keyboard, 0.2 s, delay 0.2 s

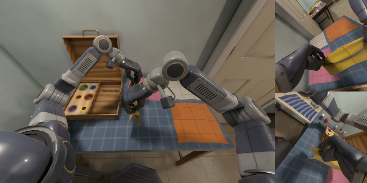R -13 351 228, 0 100 0, -100 0 3, 0, tips 17 50 120, 23 61 125, 5 58 124, -13 54 122, -28 56 109. L -18 354 422, 7 100 1, -99 7 -14, 0, tips 18 -45 122, 26 -58 125, 4 -57 124, -13 -53 122, -28 -55 109. Base. Head 14 46. Camera 534, 0 72 69, 100 0 0

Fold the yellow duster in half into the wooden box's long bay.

-
